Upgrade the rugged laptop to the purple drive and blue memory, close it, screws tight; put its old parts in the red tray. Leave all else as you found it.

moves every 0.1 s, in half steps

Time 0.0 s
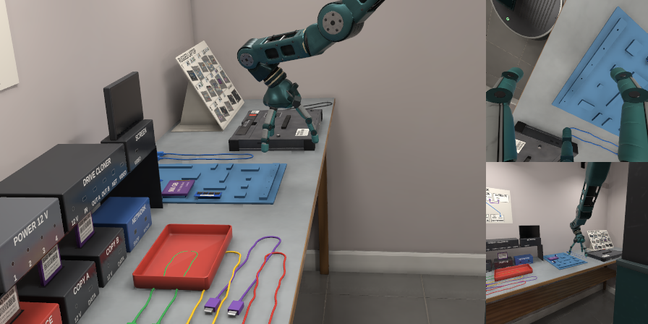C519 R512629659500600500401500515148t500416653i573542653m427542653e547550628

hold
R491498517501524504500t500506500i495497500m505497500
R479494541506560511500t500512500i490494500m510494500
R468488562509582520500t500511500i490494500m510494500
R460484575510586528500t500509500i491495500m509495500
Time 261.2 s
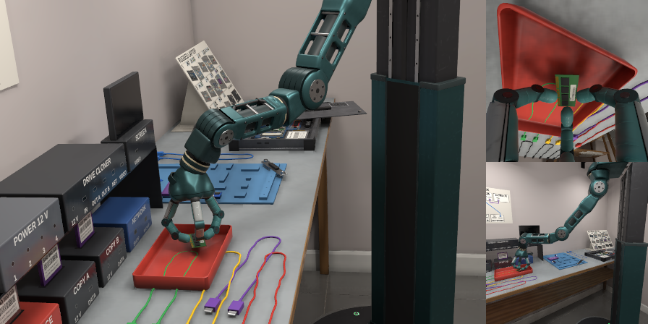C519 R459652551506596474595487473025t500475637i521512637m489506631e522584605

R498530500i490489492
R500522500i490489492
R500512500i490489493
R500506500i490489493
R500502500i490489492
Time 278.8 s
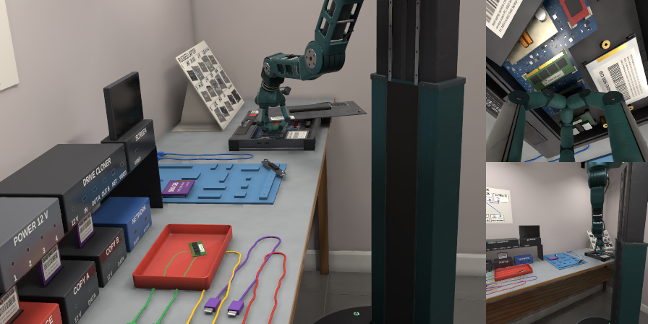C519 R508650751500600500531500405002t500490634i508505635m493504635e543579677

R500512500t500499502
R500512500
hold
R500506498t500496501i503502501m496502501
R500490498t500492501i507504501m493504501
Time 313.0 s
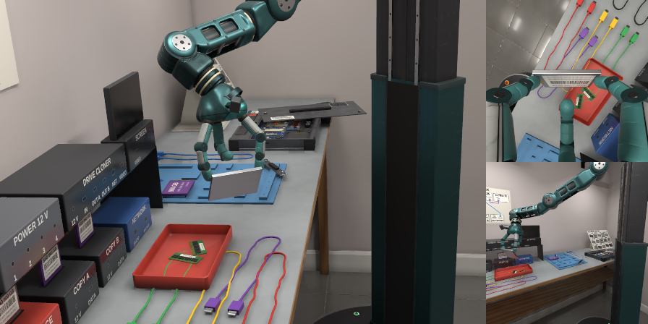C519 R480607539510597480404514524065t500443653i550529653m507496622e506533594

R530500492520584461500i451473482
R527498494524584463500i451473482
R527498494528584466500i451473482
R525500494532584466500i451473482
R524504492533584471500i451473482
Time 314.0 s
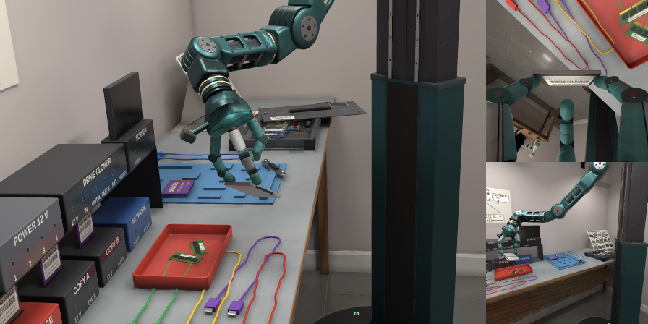C519 R491607535538592492497510599065t500443653i550529653m507496622e517549601

Ri451474482
Ri451474482
R502502500502506498500i451474482
R510508500520534491500i451474482
R518520499537562481500i451474482
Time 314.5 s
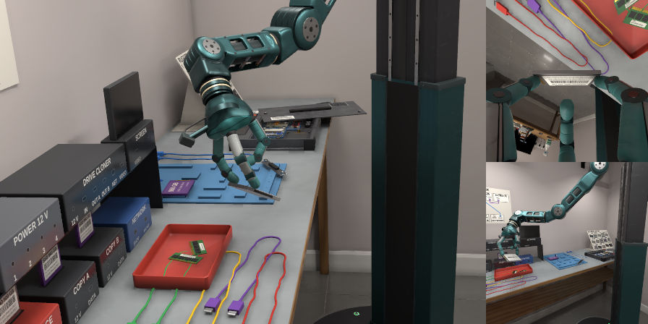C519 R492609535541591495515499599065t500443653i550529653m507496622e519550601

R520544501542566480500i451474482
R517564505537554483500i451474482
R510544504524532492500i451474482
R502514500i451474482
Ri451474482
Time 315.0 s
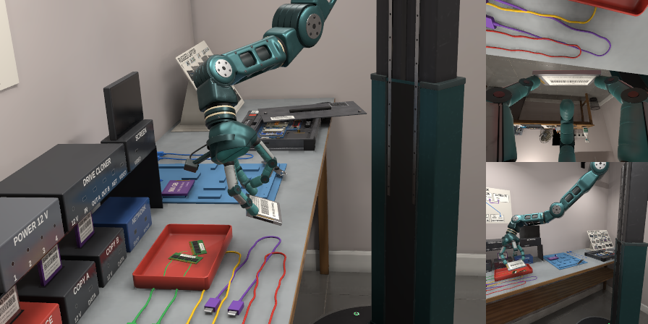C519 R495618536550587500545475586065t500443653i550529653m507496622e519548597

Ri451474482
Ri451474482
R500510500i451474482e502512502
R500526500i451474482e500528500
R500540500i451474482e500538500
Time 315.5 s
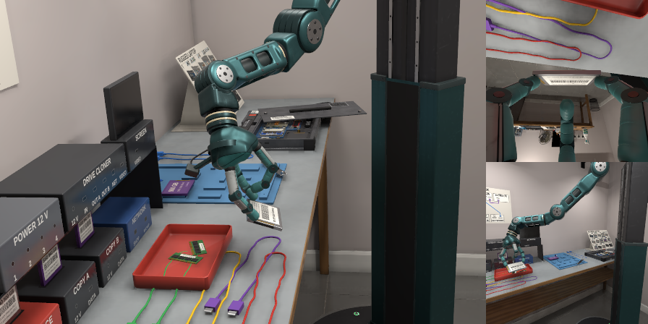C519 R496622536549587500545475586065t500443653i550529653m507496622e520551597

R500548500i451474482e498538498
R500546500i451474482e498538498
R500540500i450474482e500540500
R500530500i450474482e502544502
R500514500i450474482e504532503
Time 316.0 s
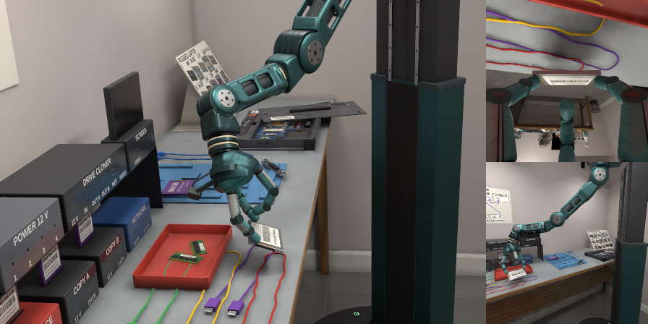C519 R496633536549587500544475586065t500443653i550529653m507496622e520562597

Ri450474482
Ri450474482
Ri450474482
Ri450474482
Ri450474482 B500500499
Ri450474482 B500500490
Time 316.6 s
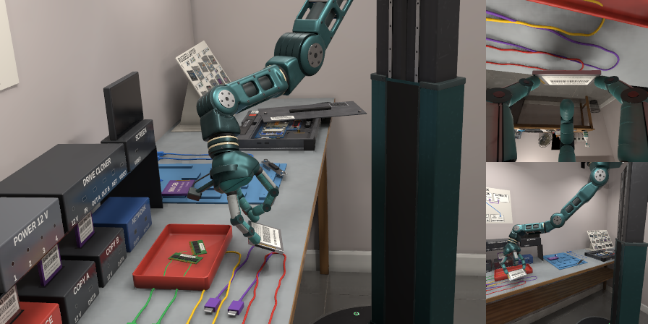C519 R495633536549587500545475586065t500443653i550529653m507496622e520563597

Ri450474482 B501500474
R498500502i450474482 B502500457
R495500503i450474482 B502500450
Ri450474482 B501500453
Ri450474482 B500500467
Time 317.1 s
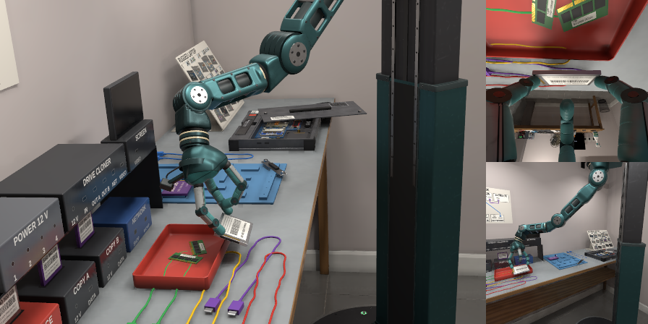C519 R480633548549587493555475580065t500443653i550529653m507496622e511563606

Ri450474482 B500500485
R507498497i450474482
Ri450474482
Ri450474482
Ri450474482
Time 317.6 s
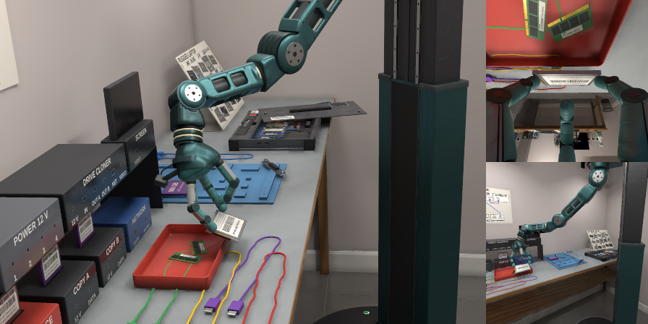C519 R476633552548587491559475577065t500443653i550529653m507496622e511563608

Ri450474482
Ri450474482
Ri450474482
Ri450474482
Ri450474482
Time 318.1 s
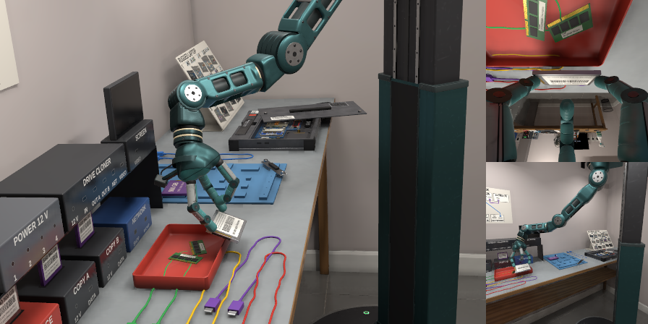C519 R476633552548587491559475577065t500443653i550529653m507496622e511563608

R496498497497500504500i450474482
R484486485479500519500i450474482
R474472472460500536500i450474482
R471460467451494543500i450474482
R473450467451482545500i450474482
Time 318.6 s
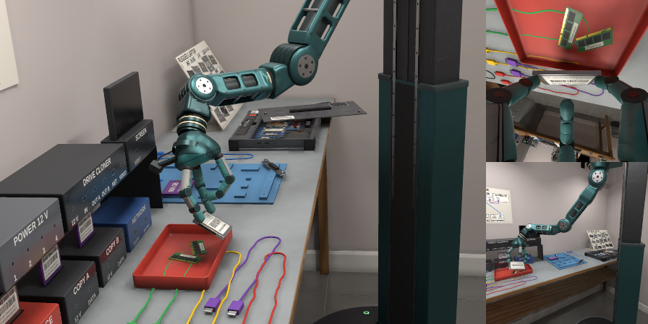C519 R471628546528591470559509580065t500443653i550529653m507496622e519573615

R476448472454468548500i450474482
R479458479460454550500i450474482
R480470483468444550500i450474482
R486480488476436551500i450474482
R489486490482430552500i450474482
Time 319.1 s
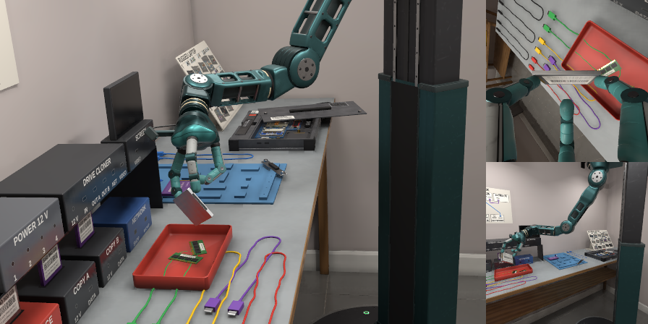C519 R465618540508585447512552585065t500443653i550529653m507496622e518574619

R489488492485428554500i450474482
R489490490487430555500i450474482
R491492491487430555500i450475482
R491492493489430555500i450475482
R489490492489432557500i450475482
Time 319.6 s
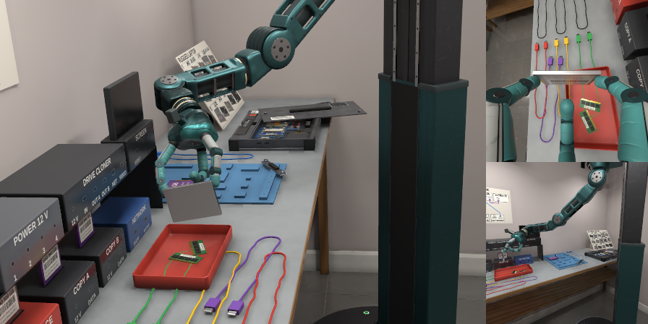C519 R462616537503580440434547558065t500443653i550529653m507496622e503559612

R489486490487436561500i450475482
R490478488484440564500i450475482
R490478488486440565500i450475482
R490484488492438564500i450475482
R491492491498438562500i450475482
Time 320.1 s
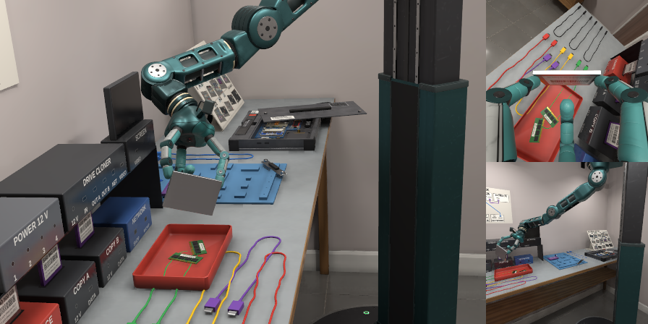C519 R459611534496571430400492497065t500443653i550529653m507496622e497547606

R493496493500438565500i450475482
R495500493502436563500i450475482
R496510497507434558500i450475482
R496514497512432554500i450475482
R500518502512432550500i450475482
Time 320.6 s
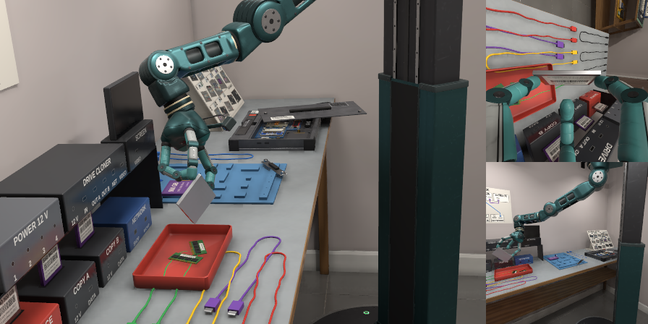C519 R458613533500573431440445442065t500443653i550529653m507496622e499543599

R500516502513430549500i450475482
R500514502511426546500i450475482
R502510502510424542500i450475482
R505506507511422536500i450475482
R509502509512418530500i450475482
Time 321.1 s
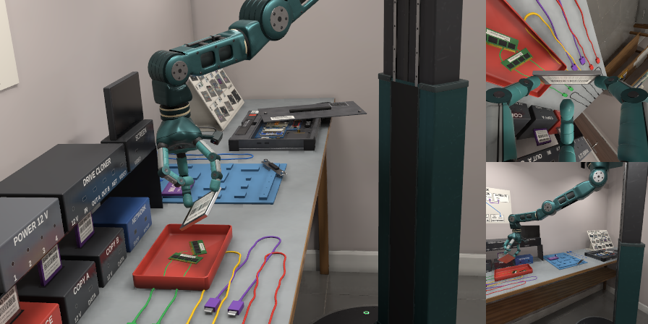C519 R458616534514582444518442420065t500443653i550529653m507496622e502543594

R510500512510414524500i450475482
R510498512505414519500i450475482
R507494509500416516500i450475482
R503486507492418515500i450475482
R498474500483420518500i450475482
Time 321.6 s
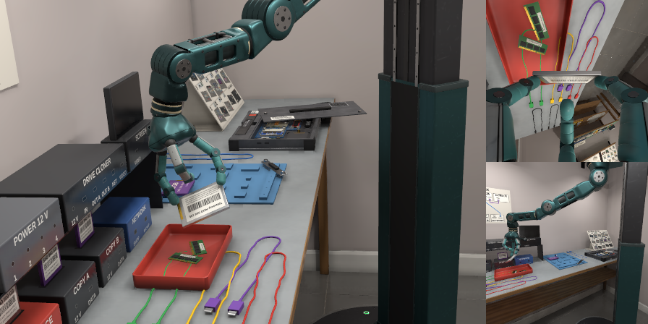C519 R461615537535587466580453461065t500443653i550529653m507496622e504543593

R491462495477422521500i450475482
R482444485470422524500i450475482
R475424478468430525500i450475482
R469404475473448520500i450475482
R473410478484468512500i450475482
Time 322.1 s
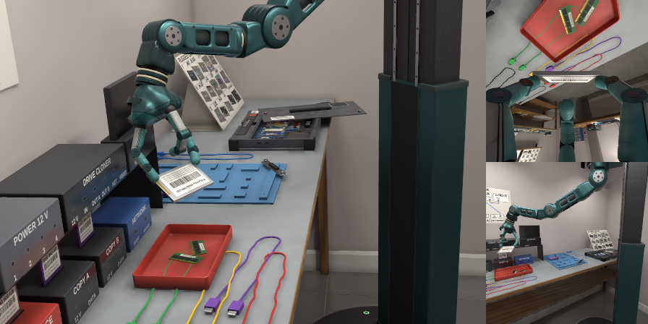C519 R456597533537587468591472530065t500443653i550529653m507496622e502546597

R486448488493486505500i450475482
Ri450475482
R500500500i450475482
Ri450475482
Ri450475482
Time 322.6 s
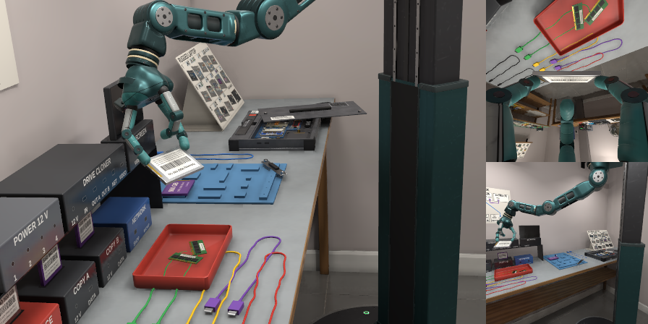C519 R454591531537587468590475537065t500443653i550529653m507496622e500542597

Ri449475482
R502508500i449475482e500510500
R502520500i449475482e500522500
R500532500i449475482e500534500
R498540500i449475482e500540500
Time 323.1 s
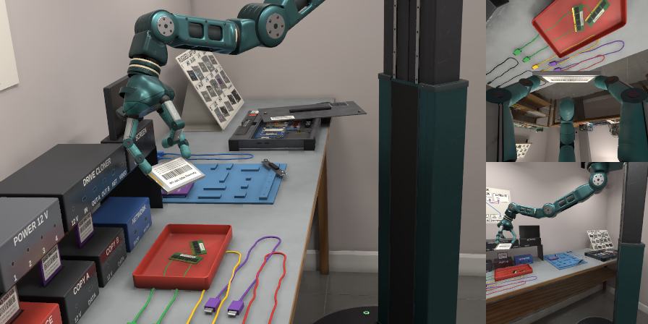C519 R454597531537587468590475536065t500443653i550529653m507496622e500546597

R500548500i449475482e500544502
R500550500i449475482e500542502
R500544500i449475482e500542502
R500542500i449475482e500542502
R500542502i449475482e500542502
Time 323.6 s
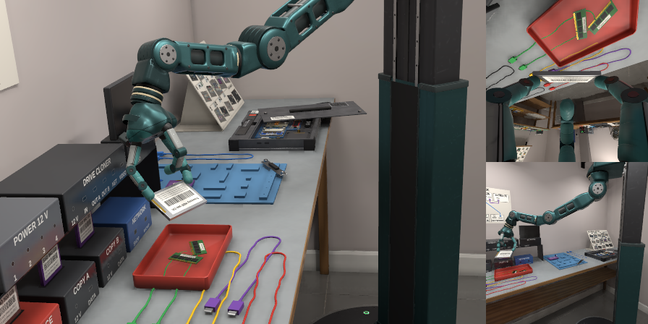C519 R454610531537587468590475536065t500443653i550529653m507496622e500558597

R500538502i449475482e500540502
R500538500i449475482e500540500
R500540500i449475482e500542500
R500540500i449475482e500542500
R500540500i449475482e500542500
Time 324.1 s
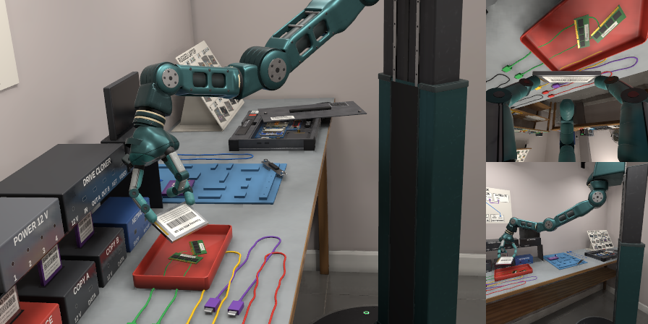C519 R454620531537587468590475536065t500443653i550529653m507496622e500570597

R500540500i449475482e500542500
R500542500i449475482e500544500
R500542500i449475482e500544500
R500542500i449475482e500544500
R500536500i449475482e500544500
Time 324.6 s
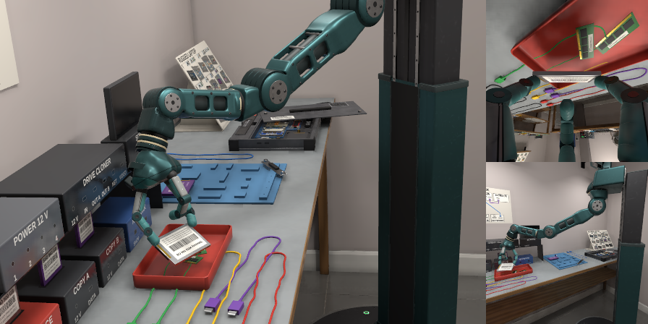C519 R454633531537587468590475536065t500443653i550529653m507496622e500582597

R500528500i449476482e500540500
R500516500i449476482e500524500
Ri449476482
Ri449476482
Ri449476482
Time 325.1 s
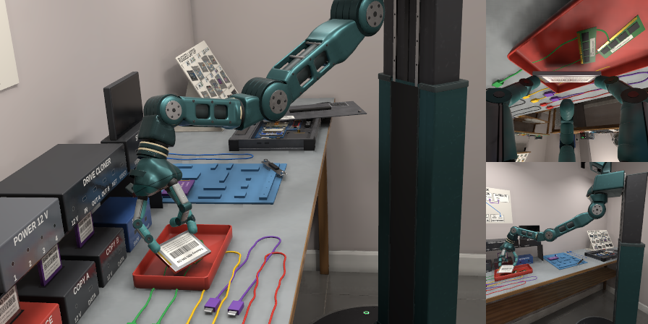C519 R454636531537587468590475536065t500443653i550529653m507496622e500587596

Ri449476482
Ri449476482
R500504502i449476482
R500514502i449476482
R500522502i449476482
R499526504i449476482
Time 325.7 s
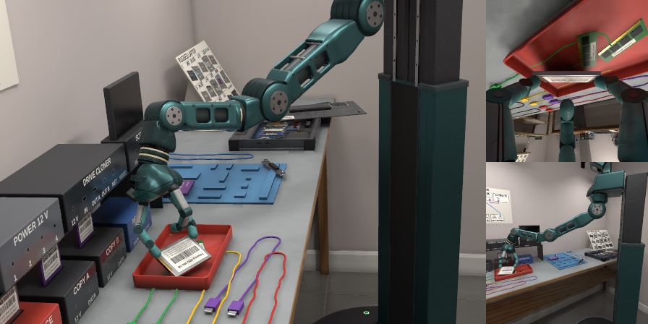C519 R454639531538587468590475536065t500443653i550529653m507496622e500588597

R499526504501500504500i449476482
R495520503507500509500i449476482
R495518503510500512500i449476482
R497518504512500514500i449476482
R498520502512500514500i449476482
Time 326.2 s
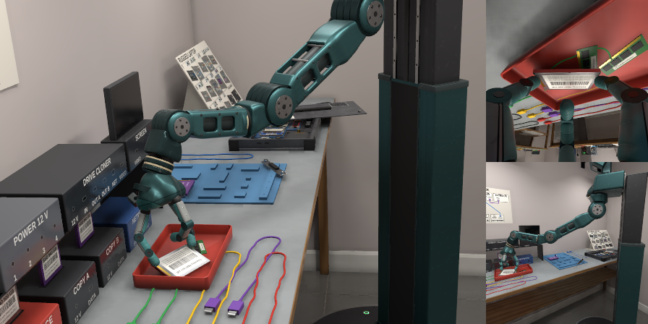C519 R453645532530592474592480535065t500443653i550529653m507496622e502590596

R498516502510500514500i449476482
R498514502508500511500i449476482
R500514502509500509500i449476482
R500514502507500507500i449476482
R500508500503500505500i449476482
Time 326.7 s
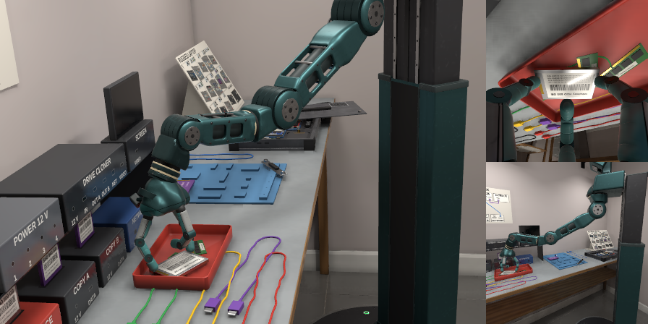C519 R452649533520596482593486534065t500443653i550529653m507496622e505592594

Ri449476482
Ri449476482
Ri449476482
Rt500528495i465483493
Rt500507500i491496500
Rt500499500i501500500m499500500
Rt500498500i502501500m498501500
Rt500498500
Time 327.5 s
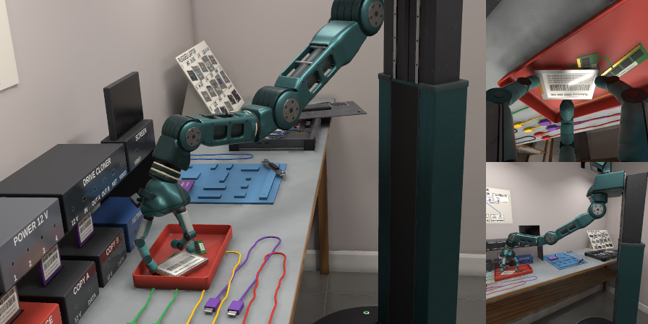C519 R452649533520596482593487534066t500442653i551529653m506496622e506592594

Rt500497500i503502500m497502501
Rt500491501i508504500m489506506
Rt500483500i514508499m476514510
Rt500482500i520512498m467519521
Rt500484499i513508499m468519525
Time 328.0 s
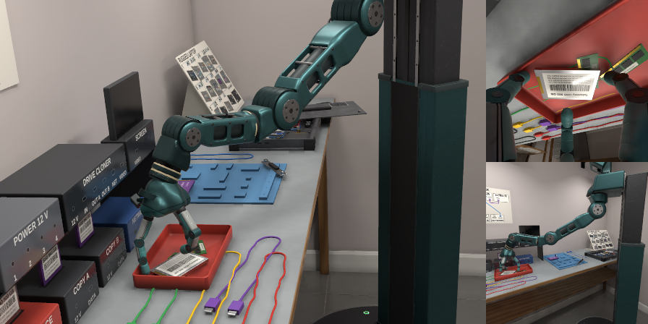C519 R452649533520596482593487534093t500426654i564537652m486508633e506592594

Rt500492499i503502500m475515518
Ri496498501m477513510
Rt500497498i494496501m480512503
Ri495497500m480511501
Rt500496498i495497500m486508500
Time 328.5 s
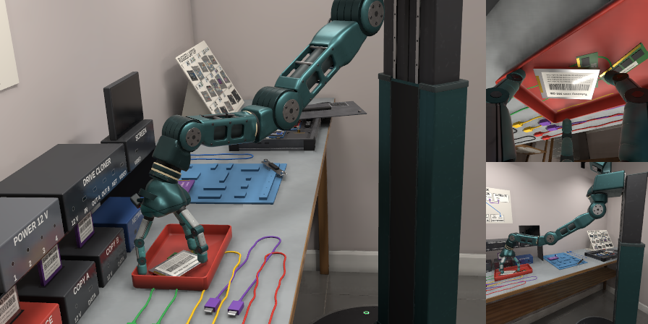C519 R452649533520596482593487534128t500419652i564537653m446531653e506592594

Rt500495498i496498500
Rt500494498i497498500
Rt500493498
Rt500496499
R498496500t500498500
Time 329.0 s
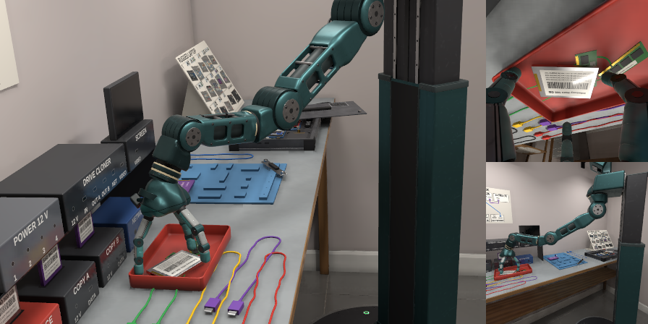C519 R452649533520596482593487534133t500413651i560535652m441534653e506592594

R500484500t500501500
R500466502t500501501
R500440502t500502501
R500428500t500504501
R502454500t500505501
